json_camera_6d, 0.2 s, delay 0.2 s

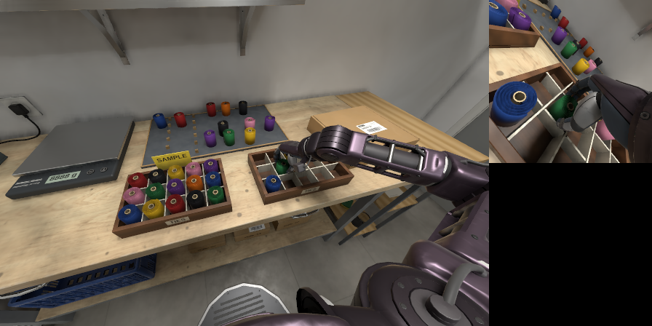R 128 6 540, -4 62 78, -51 -69 52, 40, tips 12 12 104, 21 65 105, 5 65 105, -9 36 47, -18 35 42. Base. Camera 459, 0 -68 -73
{"arm": {"position": [0.128, 0.006, 0.540], "rotation": [-0.860, 0.377, -0.344, -0.508, -0.685, 0.522], "gripper": 0.040, "thumb": [0.012, 0.012, 0.104], "index": [0.021, 0.065, 0.105], "middle": [0.005, 0.065, 0.105], "ring": [-0.009, 0.036, 0.047], "little": [-0.018, 0.035, 0.042]}, "base": [0.000, 0.000, 0.000]}

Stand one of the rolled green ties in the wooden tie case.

{"arm": {"position": [0.128, -0.001, 0.531], "rotation": [-0.859, 0.379, -0.346, -0.511, -0.684, 0.520], "gripper": 0.054, "thumb": [0.013, 0.004, 0.104], "index": [0.021, 0.073, 0.105], "middle": [0.005, 0.073, 0.105], "ring": [-0.009, 0.036, 0.048], "little": [-0.018, 0.035, 0.043]}, "base": [0.000, 0.000, 0.000]}
